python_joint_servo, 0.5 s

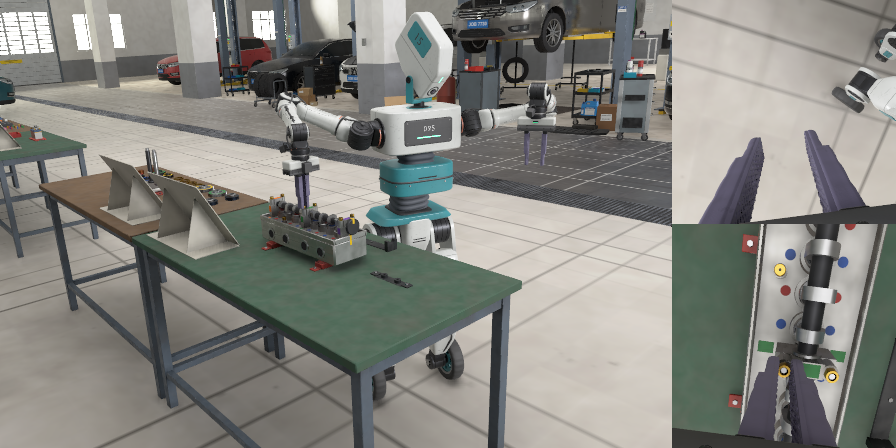R joints 58 136 -67 128 108 -77 155, 165 -519 186, 0 0 -100, -32 95 0, 12. L joints 116 74 -90 120 109 -108 3, 345 335 272, 0 0 -100, -72 -70 0, 44. Torso joints 386. Base. Camera 2135 -1108 763, -90 32 -30, 35 93 -5
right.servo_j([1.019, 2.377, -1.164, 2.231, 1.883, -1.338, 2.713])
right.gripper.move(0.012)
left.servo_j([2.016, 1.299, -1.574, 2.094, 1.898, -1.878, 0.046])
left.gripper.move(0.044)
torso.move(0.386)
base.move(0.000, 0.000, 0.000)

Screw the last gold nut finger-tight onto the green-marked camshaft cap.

right.servo_j([1.020, 2.376, -1.165, 2.231, 1.882, -1.339, 2.705])
right.gripper.move(0.027)
left.servo_j([2.016, 1.299, -1.574, 2.093, 1.898, -1.878, 0.046])
